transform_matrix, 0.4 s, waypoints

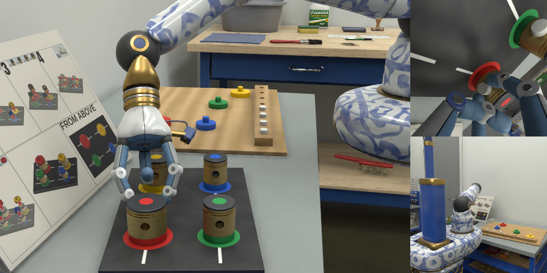R 528 469 46, -21 55 -81, -28 76 59, 31, tips 0 29 102, 18 10 147, -19 10 147. Base. Camera 314 1125 399, 18 -92 -34, -98 -19 0
matrix: -0.937 -0.280 -0.211 0.528 -0.350 0.758 0.550 0.469 0.006 0.589 -0.808 0.046; gripper: 0.031; thumb: 0.000 0.029 0.102; index: 0.018 0.010 0.147; middle: -0.019 0.010 0.147
base: 0.000 0.000 0.000

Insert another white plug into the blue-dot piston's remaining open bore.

matrix: -0.956 -0.126 -0.267 0.524 -0.247 0.836 0.490 0.452 0.161 0.534 -0.830 0.134; middle: -0.018 0.010 0.147
